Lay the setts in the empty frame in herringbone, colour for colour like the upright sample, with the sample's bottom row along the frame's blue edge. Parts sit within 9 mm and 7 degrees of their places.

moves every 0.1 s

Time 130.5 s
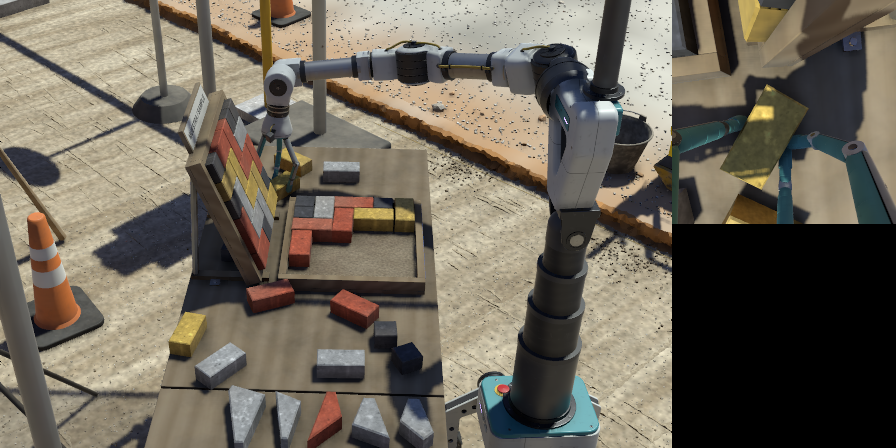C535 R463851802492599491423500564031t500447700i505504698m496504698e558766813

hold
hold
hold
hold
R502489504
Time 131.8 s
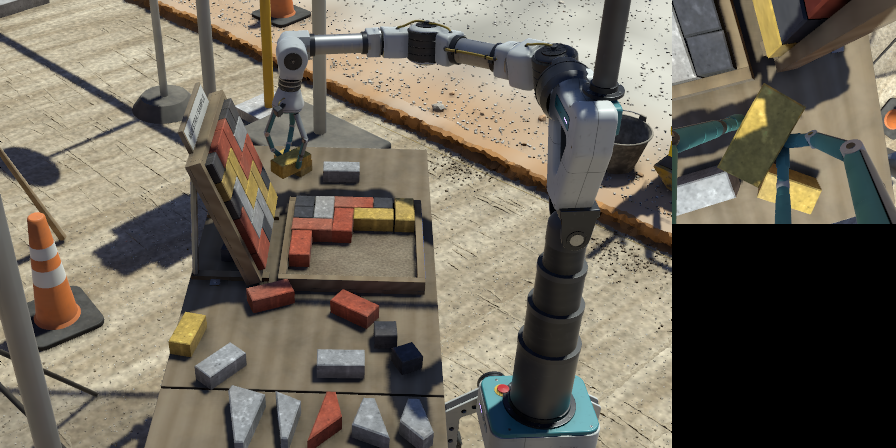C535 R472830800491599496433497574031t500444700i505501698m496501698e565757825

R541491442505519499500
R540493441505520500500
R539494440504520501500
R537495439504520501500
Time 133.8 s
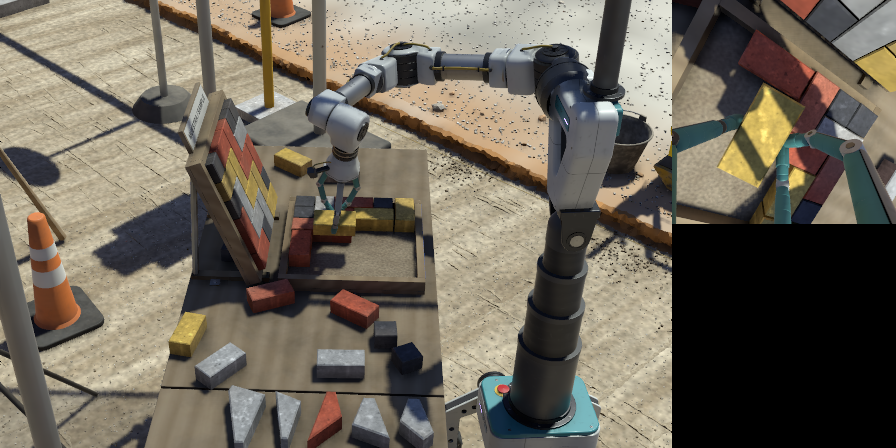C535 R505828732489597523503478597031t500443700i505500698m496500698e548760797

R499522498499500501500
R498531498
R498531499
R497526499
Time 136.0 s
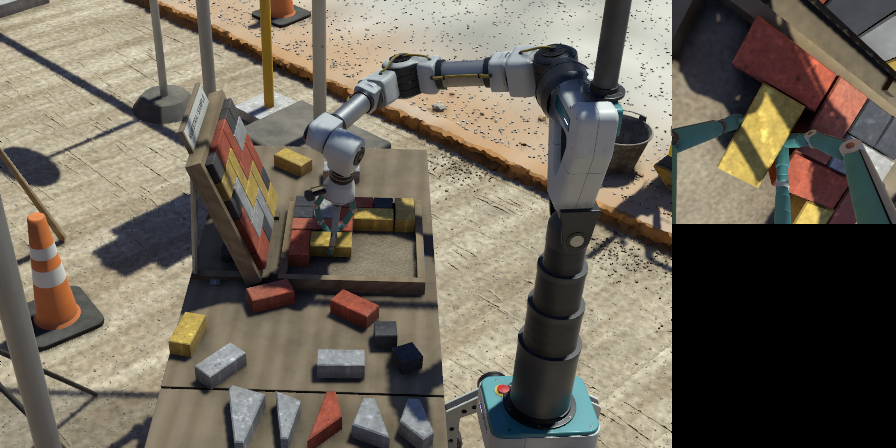C535 R503844732488597522503478598031t500443700i505500698m496500698e549767796

Rt500480498i507504498m493504498
Rt500479498
Rt500497499i509505499m492505499
R501501499501500500500t500508501i504502501m491504501
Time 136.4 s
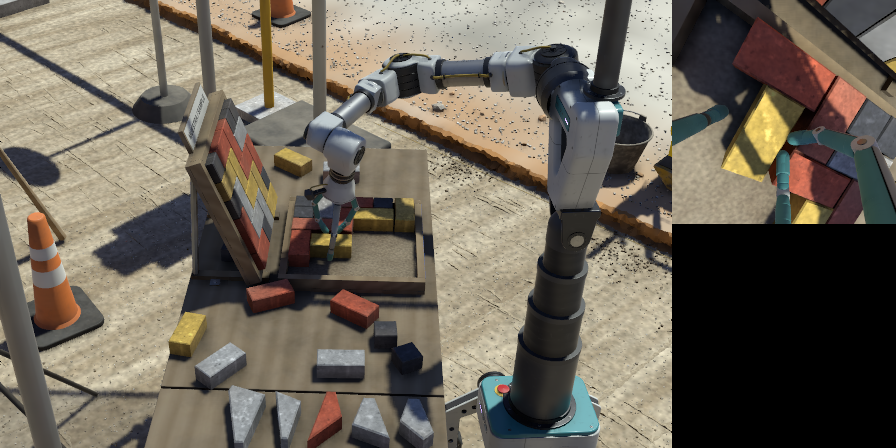C535 R503843732488597522503478598058t500423698i514506696m487506696e549767796

Rt500511501i500500502m496502502
Rt500507501i497499502m503499503
Rm508498502
Rm509499502
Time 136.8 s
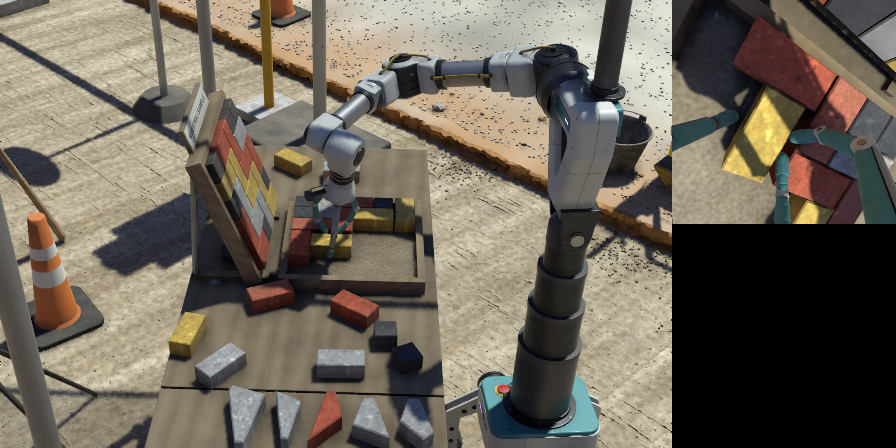C535 R503844732488597523503478597052t500434699i514506698m485506698e549767796

hold
Ri499500501m499501501
Ri499501501m496501500
Ri500501501m495501500
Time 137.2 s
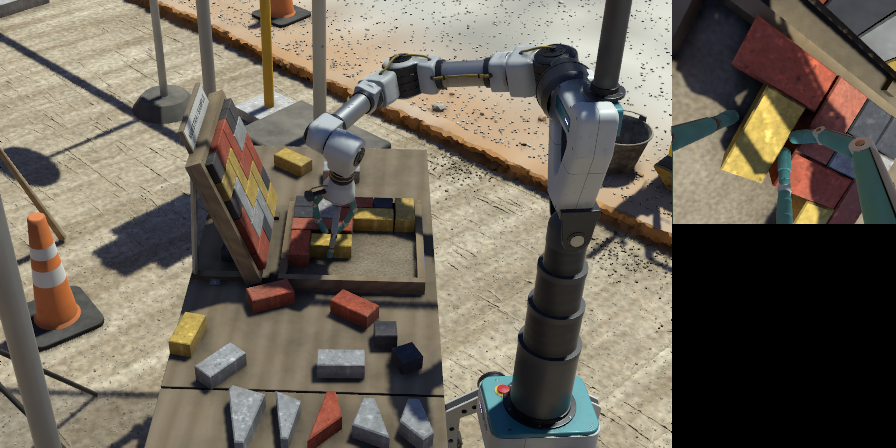C535 R503844732488597523503478597048t500434700i513506699m491506700e549767796

Rm495502500
R501496499m494503500
R501491500m494504500
R502488505m495505500
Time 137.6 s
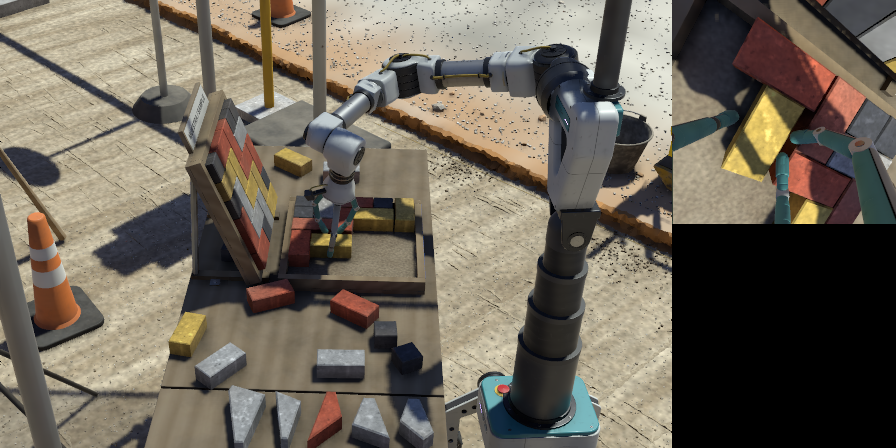C535 R503843732488597523503478597053t500434700i513507699m484508699e549767796

R502490514m498506501
R502494518m503504501
R501496516m506502502
R500491513t500505500m506497501
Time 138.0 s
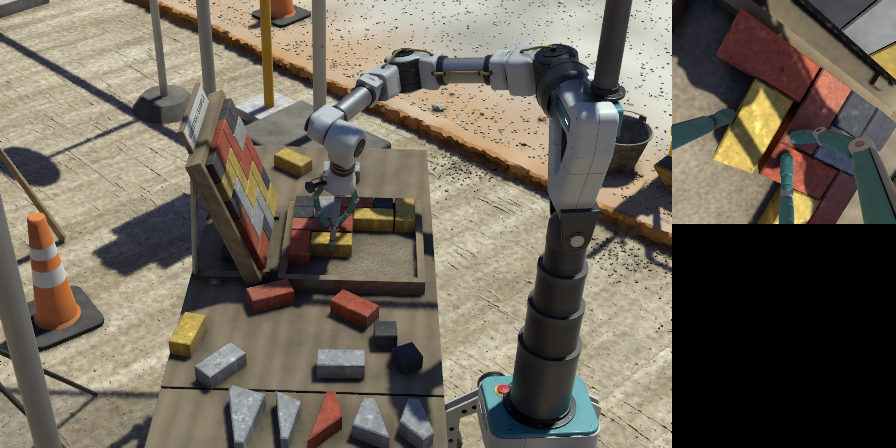C535 R503841737488597522503478597054t500431699i513507699m487512700e550765800

R499479512500501500500t500509500m502495500
R496474522498504500500t500511500m499496499
R492479540497508500500t500512501
R487489556495511500500t500501500
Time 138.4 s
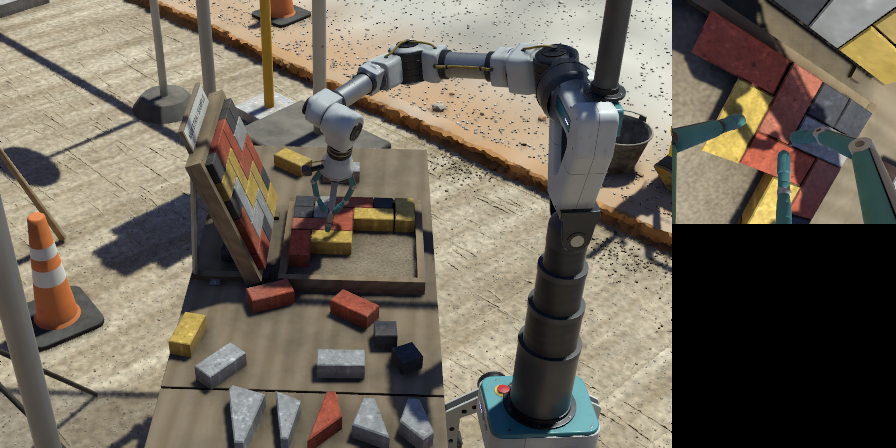C535 R502834745489597521508480598044t500444700i513507699m488507699e553762806

R485496566495512500500t500494500m499501500
R484499568494512500500t500492500
R484501569495513500500
R484501569495513500500t500498500
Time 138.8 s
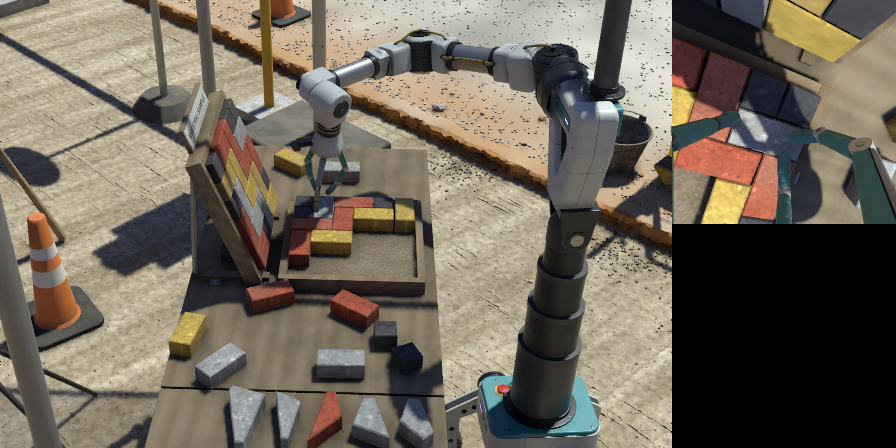C535 R497834764492598516520486597050t500436700i513507699m487508700e561761820

R484501569495513500500
R484501569495513500500
R484501569495513500500
R484500569495513500500
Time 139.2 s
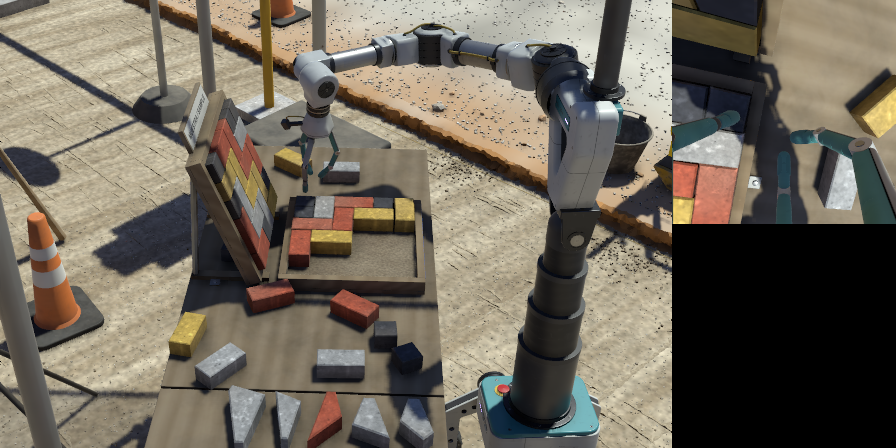C535 R491835790495599511536492593050t500435700i513507699m487508700e569761829

R484501569495513499500
R484500569495513499500
R484501569496513499500
R484500569496513499500
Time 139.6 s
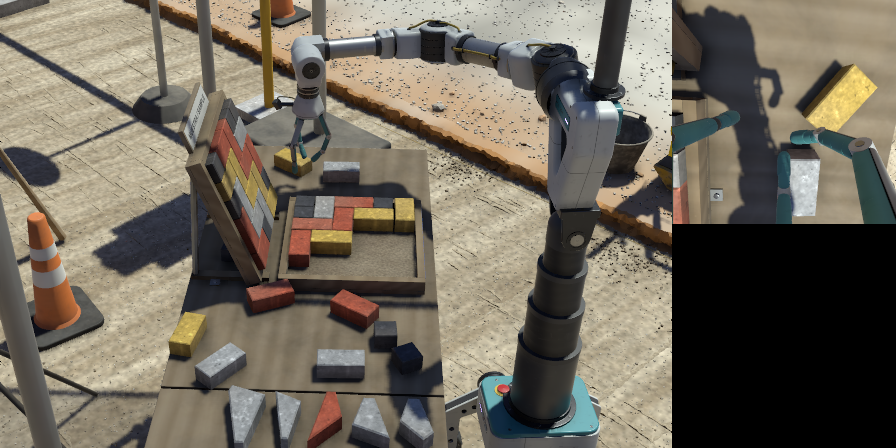C535 R485836812498600505549496587050t500435700i513507699m487508700e573760832

R484500568496513499500
R485499563496513499500
R488500556497511499500
R492499541498508500500
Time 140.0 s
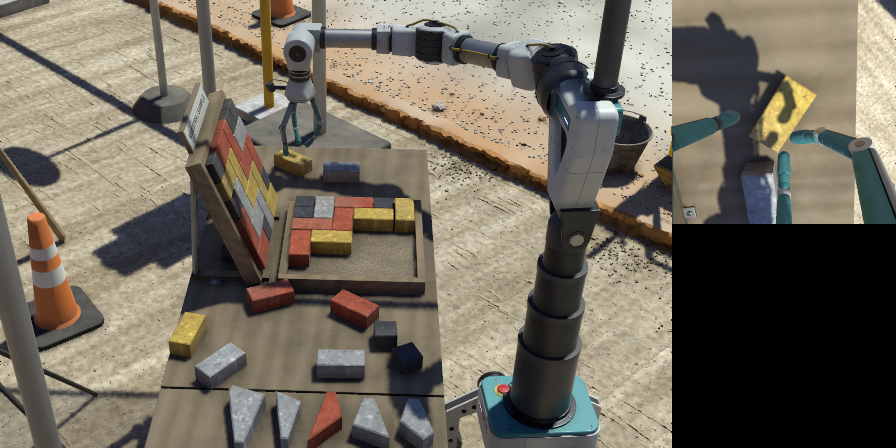C535 R480837833500600500560500580050t500435700i513507699m487508700e571760830

R496498523
hold
hold
R501498499
hold
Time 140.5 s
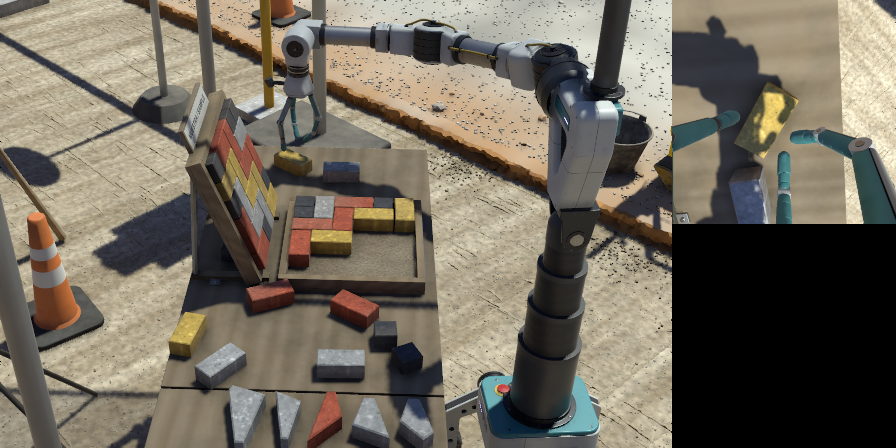C535 R479836837500600500562500578050t500435700i513507699m487508700e569759829

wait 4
R502498498
hold
hold
hold
R502510498
R502521497500501499500
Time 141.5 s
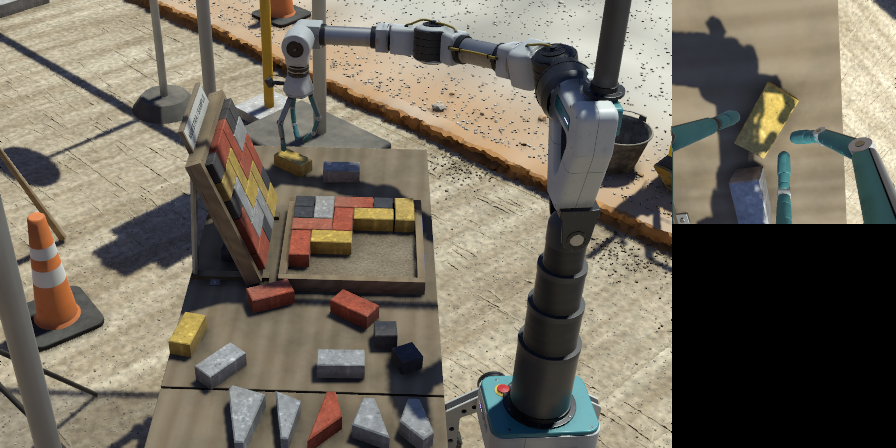C535 R479837836499600500562500578050t500435700i513507699m487508700e569759829

R502531497
R501532497
R501527498
R502520499
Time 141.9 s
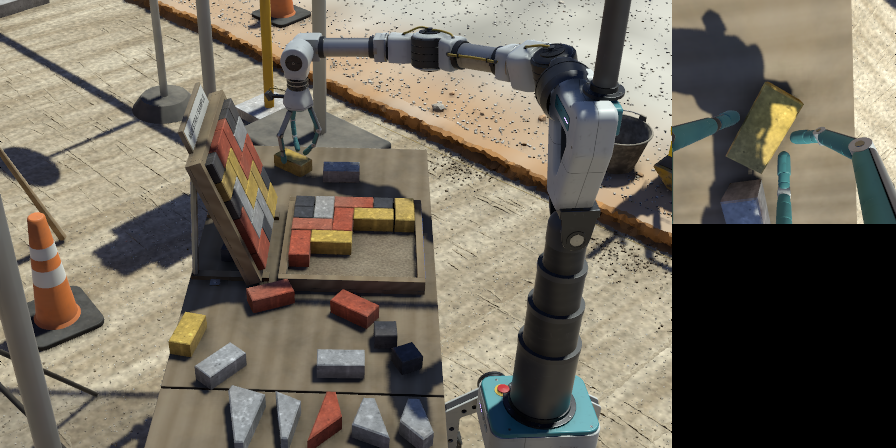C535 R479847836501600500563500578050t500435700i513507699m487508700e568763826

R502512499
hold
hold
hold
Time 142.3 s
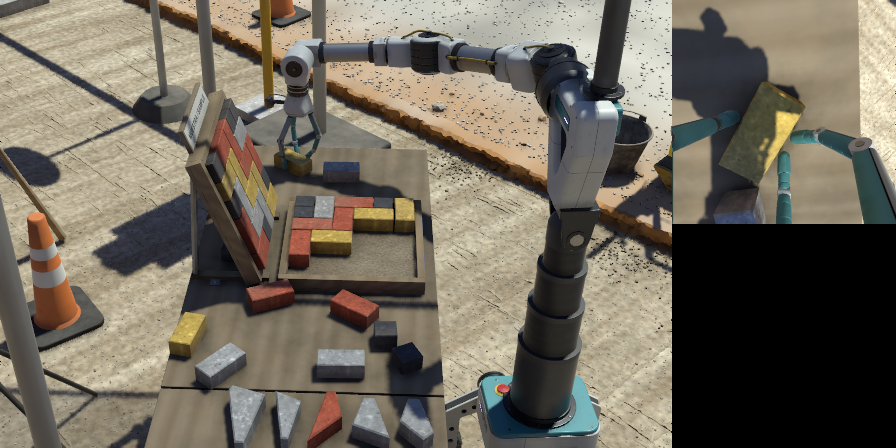C535 R479851836501600500563500578050t500435700i513507699m487508700e568765826

hold
Rt500521500i487493497m513492497
hold
Rt500521499
R502498499t500521499i491493497m509493496
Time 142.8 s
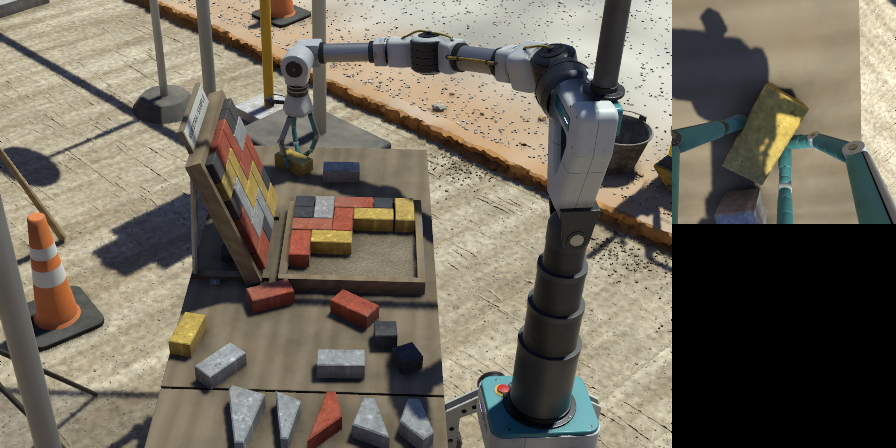C535 R479851836500600500563500578032t500446700i505505698m495505699e568765826

Rt500520498i487489494m513489493
Ri486486492m514485492
Ri488484492m512483492
Ri489482492m511482492
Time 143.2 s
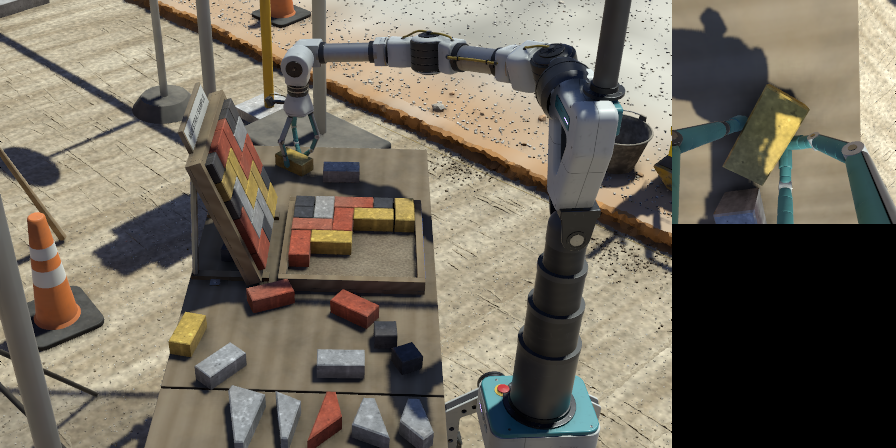C535 R479851836501600500563500578031t500447700i504504698m495504698e568765826

Ri489481492m511481492
hold
hold
R501486498
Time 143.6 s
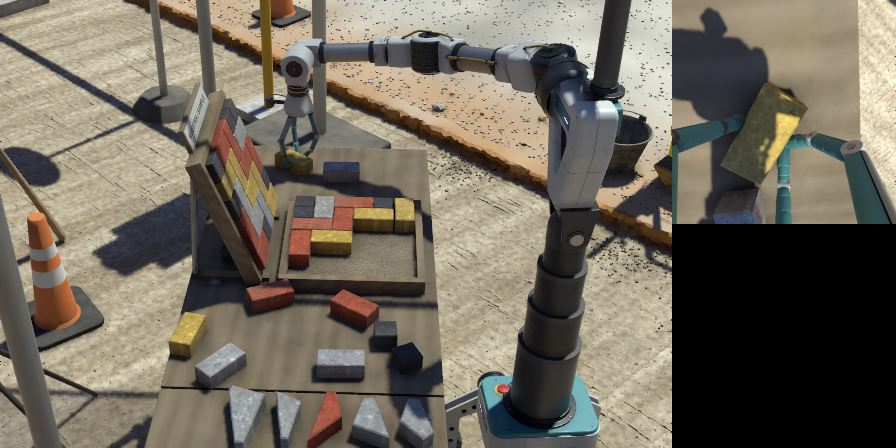C535 R479851836501600500563500578031t500445700i505502698m495502698e568765826

R502473497
R503453494500497501500
R506441488500493501500
R514444470500482502500
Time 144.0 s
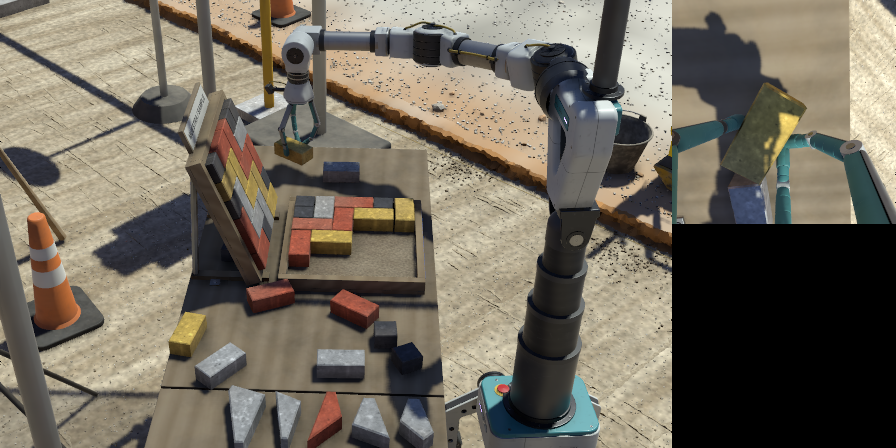C535 R480838834500600500560500580031t500444700i505502698m495502698e570761829

R522457451500470503500
R529474435501461504500
R532485428501457504500
R532492426502455504500
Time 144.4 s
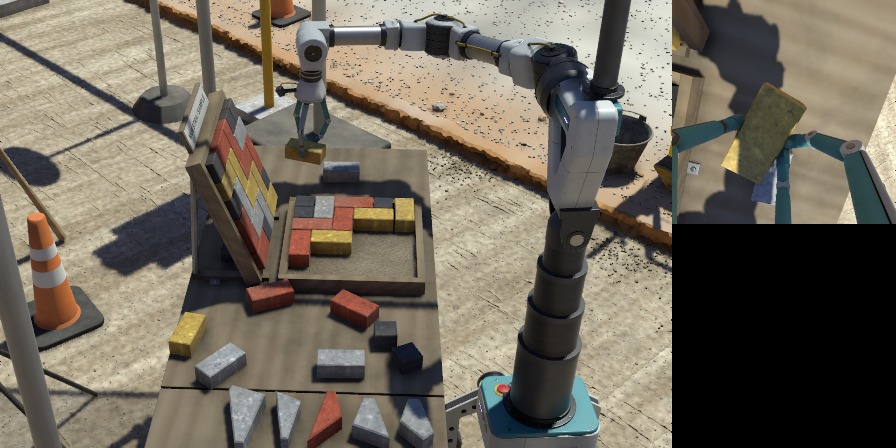C535 R488829815495600501522500598031t500444700i505501698m495501698e577758836

R532494426502455504500
R532495425502455504500
R533494426503455504500
R532494426503455504500
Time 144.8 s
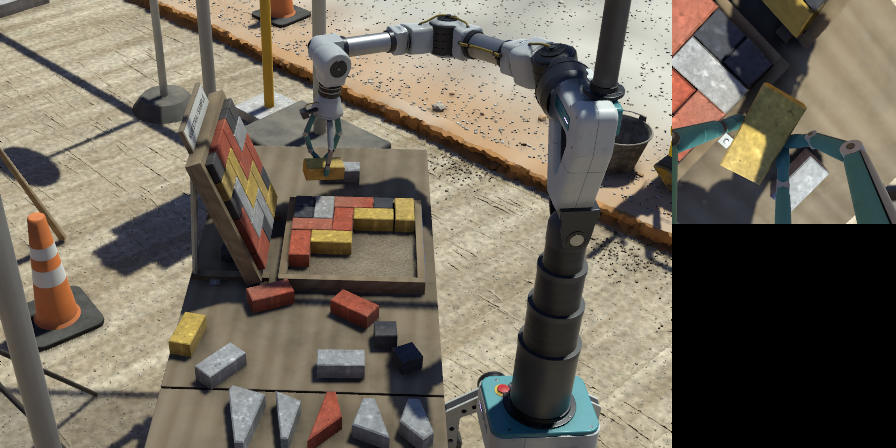C535 R496829794490600502477496597031t500444700i505501698m495501698e580758838

R532494426504455503500
R532494426505455503500e487500490
R532494426506455503500e483499487
R531495426506455504500
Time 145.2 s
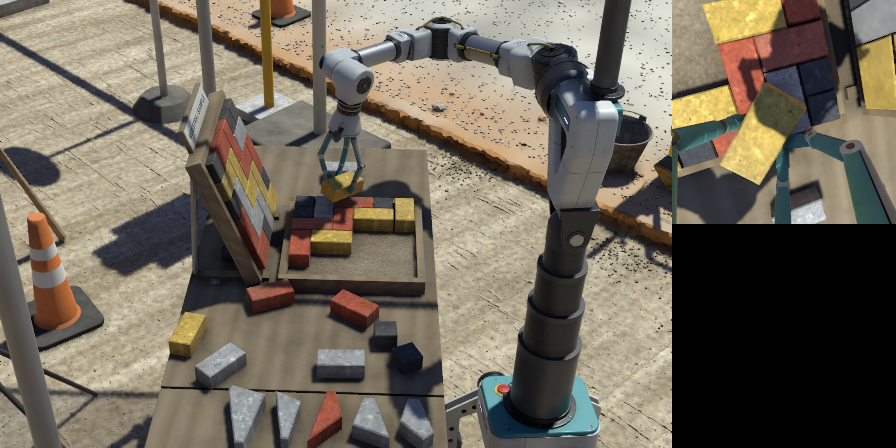C535 R506828770485599502433489573031t500444700i504501698m495501698e576759835

R532496427507456503500
R531497427507456503500
R531498430508458503500
R528498437507463503500
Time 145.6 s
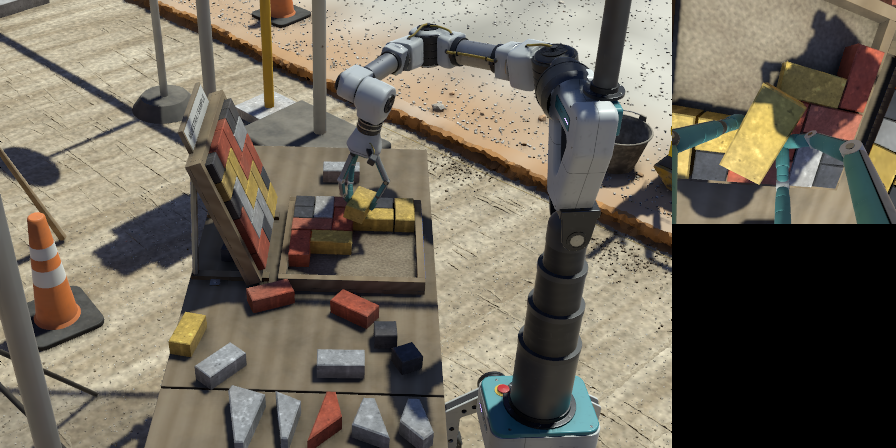C535 R516827744480598502405480526031t500444700i504501698m495501698e566759826

R523498449505469502500
R515498467503480501500
R508498483
hold
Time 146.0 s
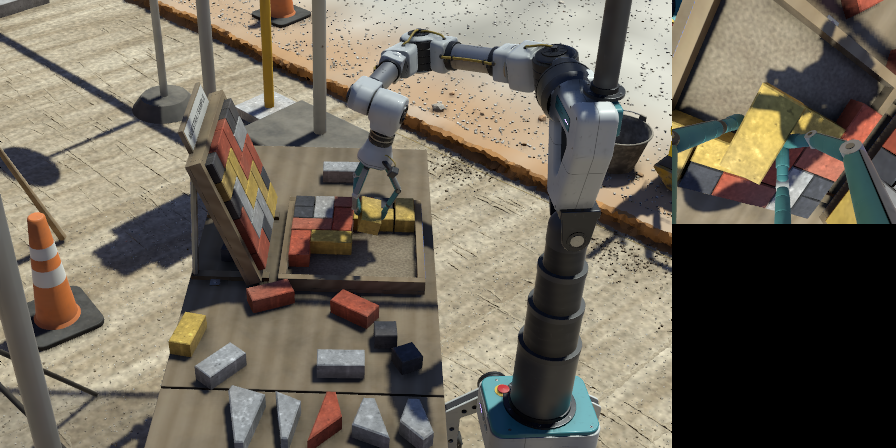C535 R521827733478597501403478503031t500444700i505501698m495501698e560760818

hold
hold
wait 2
R501498500
hold
